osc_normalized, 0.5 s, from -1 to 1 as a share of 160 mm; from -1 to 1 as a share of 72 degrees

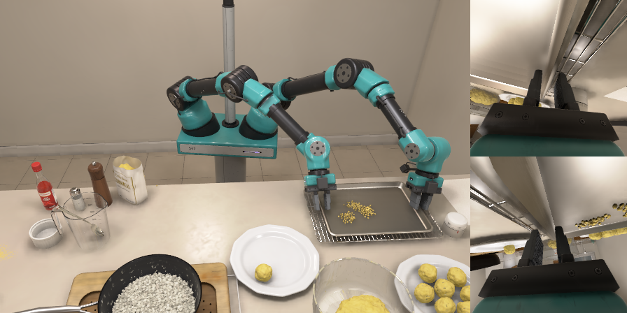R 687 387 47, 64 14 -76, -15 99 5, 24. L 642 709 41, 36 -8 -93, -15 98 -14, 24. Camera 1651 209 926, -81 -9 -58, -10 99 -1

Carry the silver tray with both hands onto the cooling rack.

[-0.142, -0.072, 0.356, 0.000, 0.000, 0.000, 0.49, -0.117, -0.062, 0.364, 0.000, 0.000, 0.000, 0.49]
